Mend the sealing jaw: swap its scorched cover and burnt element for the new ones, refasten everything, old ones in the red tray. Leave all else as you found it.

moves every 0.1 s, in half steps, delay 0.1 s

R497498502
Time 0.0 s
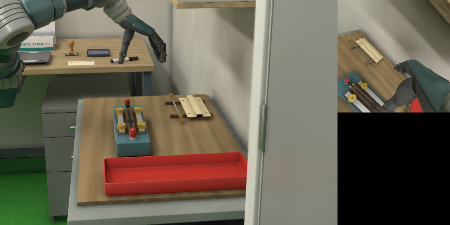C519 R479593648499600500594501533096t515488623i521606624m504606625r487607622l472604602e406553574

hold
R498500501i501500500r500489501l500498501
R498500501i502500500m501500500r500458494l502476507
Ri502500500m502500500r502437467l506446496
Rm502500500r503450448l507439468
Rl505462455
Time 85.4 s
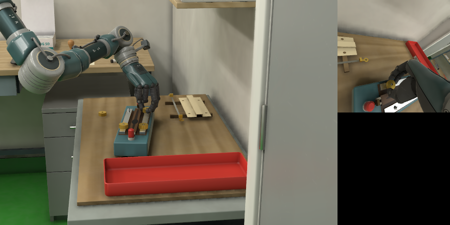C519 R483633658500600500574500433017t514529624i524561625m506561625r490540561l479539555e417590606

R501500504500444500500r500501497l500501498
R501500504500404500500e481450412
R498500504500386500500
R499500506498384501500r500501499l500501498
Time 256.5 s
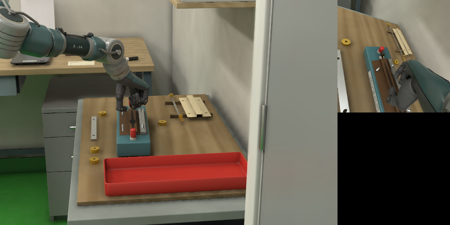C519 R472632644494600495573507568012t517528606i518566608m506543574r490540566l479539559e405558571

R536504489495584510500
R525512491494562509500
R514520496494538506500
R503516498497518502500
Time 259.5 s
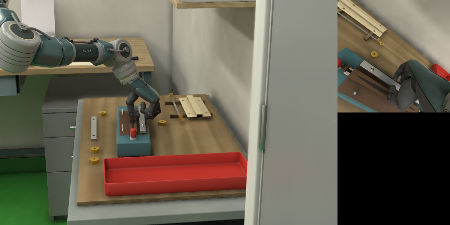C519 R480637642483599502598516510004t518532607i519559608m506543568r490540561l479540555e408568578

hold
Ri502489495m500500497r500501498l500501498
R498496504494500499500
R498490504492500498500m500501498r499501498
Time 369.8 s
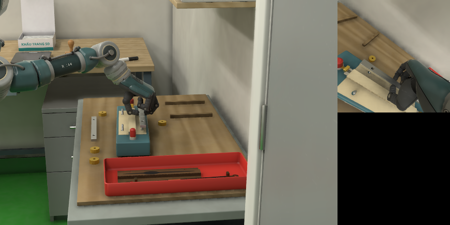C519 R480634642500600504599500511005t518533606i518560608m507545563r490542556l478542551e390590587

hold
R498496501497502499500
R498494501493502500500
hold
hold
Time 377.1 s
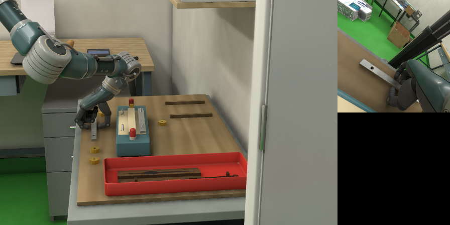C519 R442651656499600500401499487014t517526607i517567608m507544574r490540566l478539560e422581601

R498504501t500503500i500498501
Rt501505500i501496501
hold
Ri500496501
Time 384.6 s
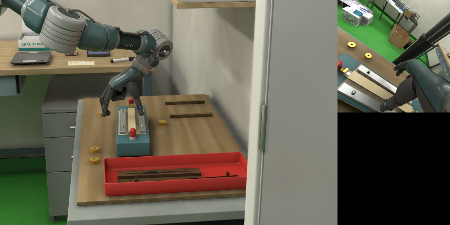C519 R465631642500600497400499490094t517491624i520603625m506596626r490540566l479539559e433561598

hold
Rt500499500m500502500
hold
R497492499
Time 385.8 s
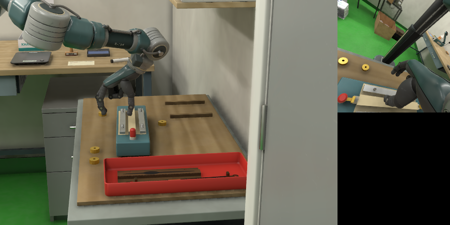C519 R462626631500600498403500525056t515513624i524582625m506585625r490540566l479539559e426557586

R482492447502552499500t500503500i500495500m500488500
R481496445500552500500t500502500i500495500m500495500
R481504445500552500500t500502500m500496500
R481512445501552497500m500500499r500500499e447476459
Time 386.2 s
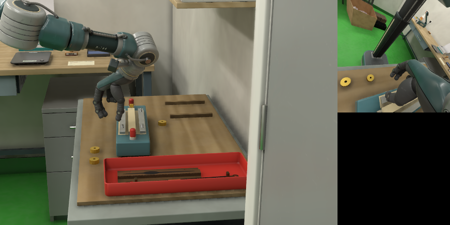C519 R458626619499600499420500559039t515520624i524573625m506574625r490540566l479539559e414554575

R482518447501550497500t500499500m501500500r501500500
R482522447500550500500t500501500i500499500m500499500r501500500
R481526445500552500500t500506499i500497499m500497500r500500499l500500499
R482524447502550499500t500501500i500501500m500498500r499500500l500500501
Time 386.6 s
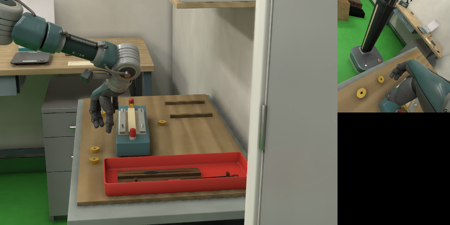C519 R455630607499600499447500585036t515521624i524571625m506573625r491540566l479539559e403549567

R482522450502548499500i500501500l500500501
R484522458502542499500
R487522466500534500500
R491524475500524500500
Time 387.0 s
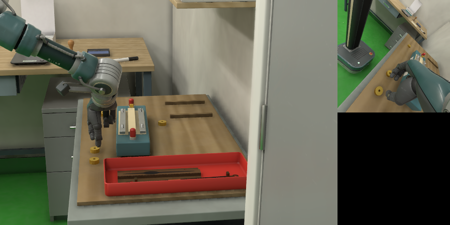C519 R452635597499600500478499598034t515522624i524571625m506571625r490540566l479539560e394545563

R493524486499516498500
R496524493499508498500
R496520498
R497514502500500500500
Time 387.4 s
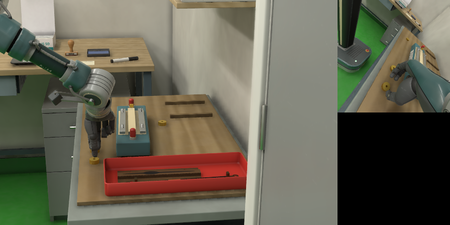C519 R451640594499600500489500599034t515522624i524571625m506571625r490540566l479539560e392545562

hold
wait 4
R499498503
hold
hold
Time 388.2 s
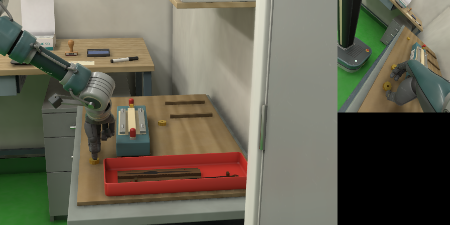C519 R451642594499600500488500599034t515522624i524571625m506571625r490540566l479539560e392546562

R497506499
R494516499
R494522499
R496522501
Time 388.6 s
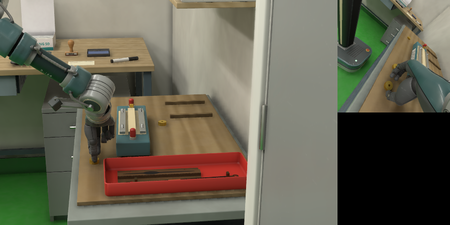C519 R450644594499600500488500599034t515522624i524571625m506571625r490540566l479539560e393547563

R497512502
hold
R498500501
Rt500503500i500498500m500498500
Rt500505500i500496500m500496500
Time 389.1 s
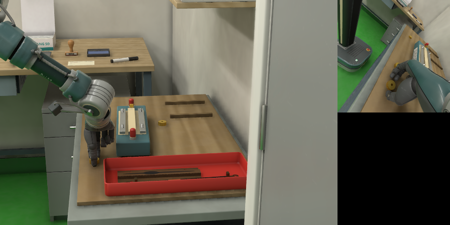C519 R450646593499600500488500599034t515522624i524571625m506571625r490540566l479539560e393549563

Ri500496500m500496500
Rt500505500i500496500m500496500
Rt500505500i500496500m500496500
Rt500505500i500496500m500496500
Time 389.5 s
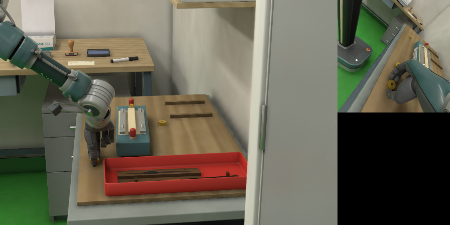C519 R450646593499600500488500599027t515525625i524567625m506567625r490540566l479539560e393549563

Rt500506499i500496500m500496500
Rt500506499i500496500m500496500
Rt500502499i500495500m500501500
Rt500505498i499499499m500499499l500500499
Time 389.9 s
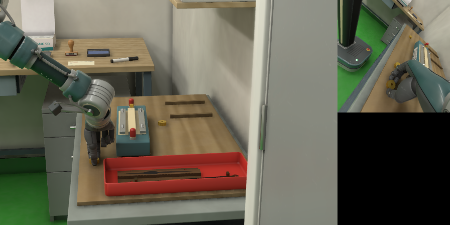C519 R450646593499600500488500599020t515528625i524563625m506563625r490540566l479539560e393549563

Rt500510498i499498499m500497499r500500497l500500498
Rt501512497i499497498m500495498l501500497
Rt501510498m500496499r500500497
R498494504t501510498r500500497l501501497
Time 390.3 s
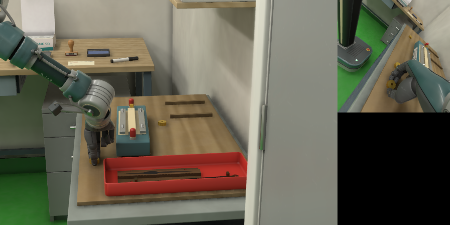C519 R450646593499600500488500599019t515529624i524563625m507563625r490540564l479539558e393549563

R498488504r500500497
R498480501t501508498r500500497l500500498
R498476501t501506498i499497499r500501497l500500498
R498472501l500500498
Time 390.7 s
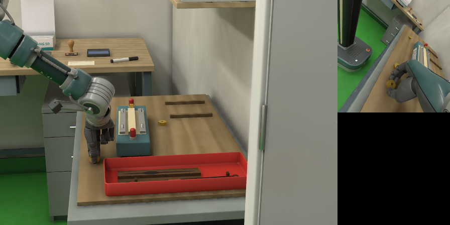C519 R450644594499600500488500599019t515529624i524563625m507563625r490540561l479540555e393548563

R498472501r500501498l500501498
R497480502r500501499
hold
hold
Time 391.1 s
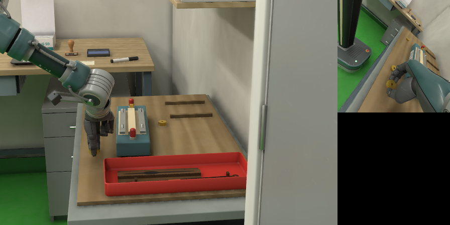C519 R450639593499600500488500599019t516529624i523563625m507563625r490541558l478540552e391545562

hold
hold
R504492514500486500500
R512482526502468499500
R523472542503446501500e550522522
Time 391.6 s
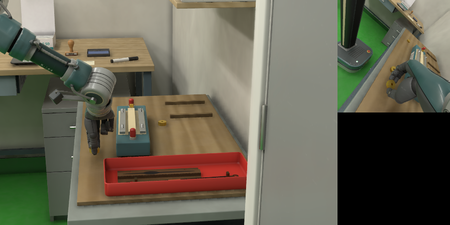C519 R451639595499600500481499598019t516529624i523563625m507563625r490541558l478541552e392546562

R528466553503428501500
R532464563503418501500t499507498r500501499l500501500
R533466565503414501500t500508498m499496498l500501499
R534470566503412498500t500509498i500496499m499495498
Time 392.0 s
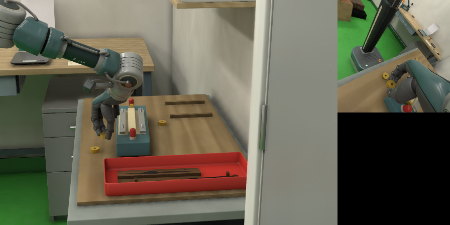C519 R457632606499600503435497576019t515529624i523563625m507563625r490542557l478541552e404551568

R534474566503414498500t500510498r500501499
R530480564503418498500e575510563
R527486556503426498500e566504560
R518500538502448499500m500495498
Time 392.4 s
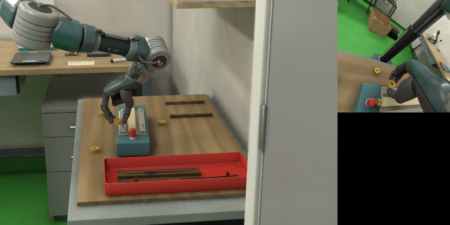C519 R465627619498600505403497523019t515529624i524563625m506563625r490543556l478542551e421555580

R508514523500470500500
R501514509
hold
hold
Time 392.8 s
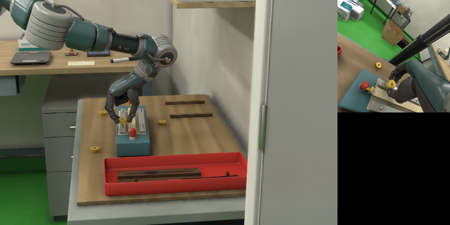C519 R467629623497600505400497504019t515529624i524563625m506563625r490543556l478542551e427557587

hold
R497500502498500497500
R497502502497500495500
R496508501
R496512501
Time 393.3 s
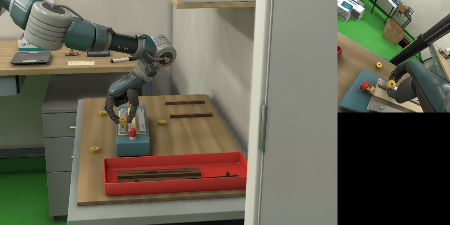C519 R467630623499600504400499504019t515529624i524563625m506563625r490543556l478542551e427557587

R497510502
hold
hold
hold
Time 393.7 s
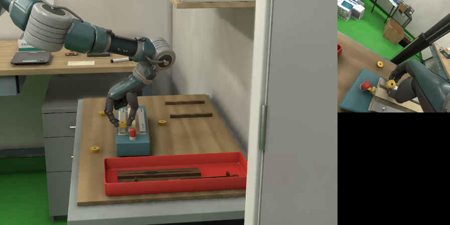C519 R467632623499600504400499504019t515529624i524562625m506563625r490543556l478542551e426558587

R498500501t501510497i499495499m500494497
R498504501498506501500
R498504504496544501500
R496500505493586500500
R495500503496608501500e457498456
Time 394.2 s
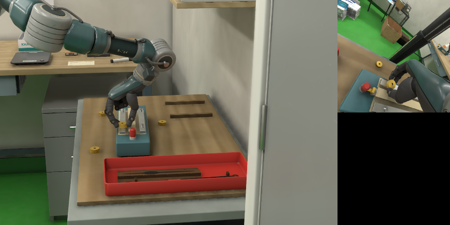C519 R467632623499600502401499516018t515530624i524562625m506563625r490543556l478542551e426558587

R496500505498610501500
R498500504500610500500
R498500504499612498500
R498500504499612498500e427470443
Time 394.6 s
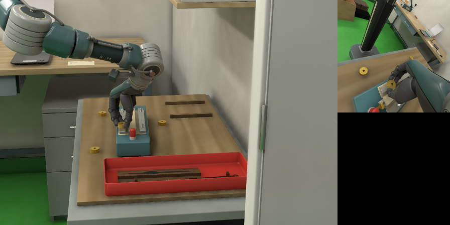C519 R467632624499600500442500582018t514529624i524561625m506562624r490543556l478542551e415557577

R498500504501610497500
R499500503502600499500
R498500501502592499500
R498500501499582498500
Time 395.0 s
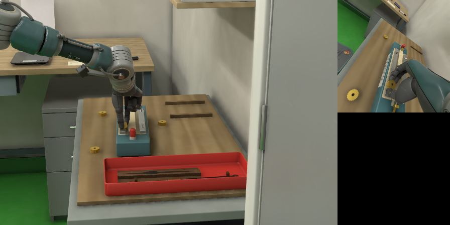C519 R467632624499600500517501599018t514529624i524561625m506562624r490543556l478542551e400551566

R498500501499568498500
R498500501500560500500
R498500501500556500500t503512498
R498500504500556500500
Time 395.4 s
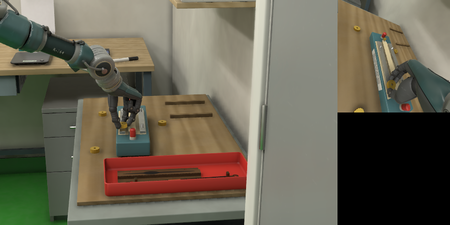C519 R467632624499600499564501577018t514529624i524561625m506562624r490543556l478542551e394546563

R498500504500556500500
R497500502499556498500
R497500502499562498500
R499500503500570500500
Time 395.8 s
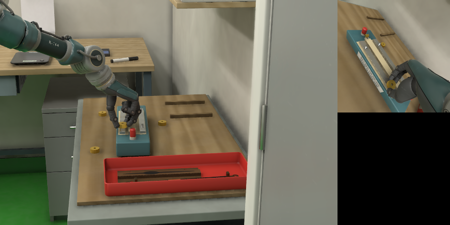C519 R467632624499600500589501546018t514529625i524562625m506563624r490543556l478542551e392546562

R499500503500584500500
R498500501499600498500
R500500500499610498500
R500500500500612500500
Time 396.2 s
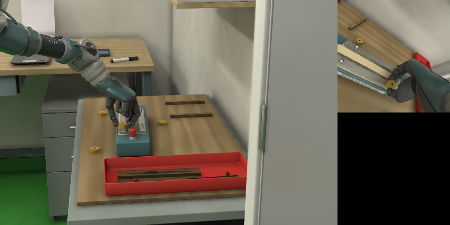C519 R467632624499600500599501488018t515530625i524562625m506563624r490543556l478542551e394555565

R498500501498612501500
R498500501497612502500t502509498i499496499m500495499e553576570
R497500499497612502500t501504499i500498499m500498499
R496502501498608501500t500499500i500501500m500501500e550550570
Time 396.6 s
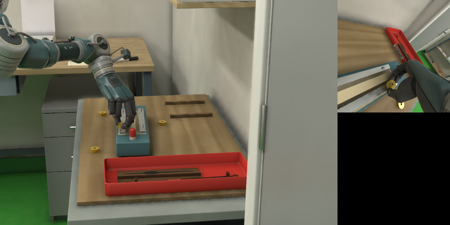C519 R467632623500600501560501420018t515529625i524562625m506563625r490543556l478542551e403572577

R496502501498578501500i500502500e541520545
Rt500499500i500502500m500502500
R496498501499508503500t501498500i500502500m500502500
Rt501495500i500505500m500505500
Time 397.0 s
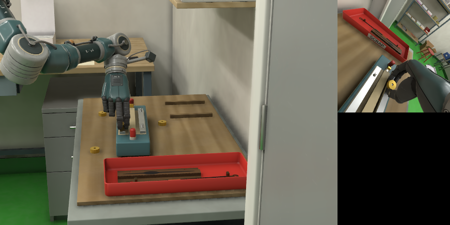C519 R467633623500600500510500401022t514527625i524564625m506564625r490543556l478542551e411577586

Ri500505500r500498504l500498504
Rr500499504l500499503
R499498503500480500500t500500499r500497505l501498504
R499498503500438500500t500501500m500501501r500498504l501499504
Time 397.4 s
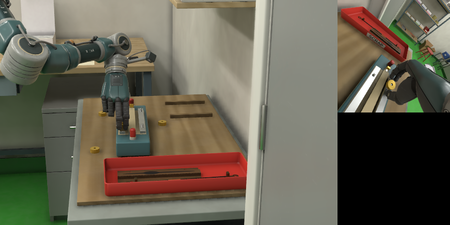C519 R467633623499600500510500400031t515523625i524569625m506569625r490541560l478540554e411578587

R499498503499402498500t500501500l501499504
R497498502500390500500i500501500r500500502l500500503e455430427
R497498502500388500500r500500502
R499498503502388499500l500500501
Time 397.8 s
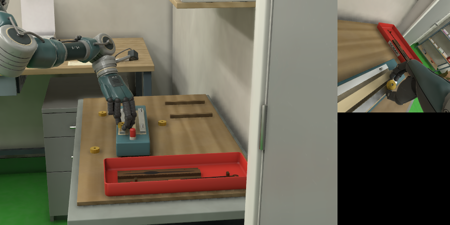C519 R467633623499600500564500423031t515524625i524569625m506570626r490539564l479539558e405568576

R498500504502388499500r500500502
R498498504500390500500r500501501
R495498503500398500500
R497498502503410501500
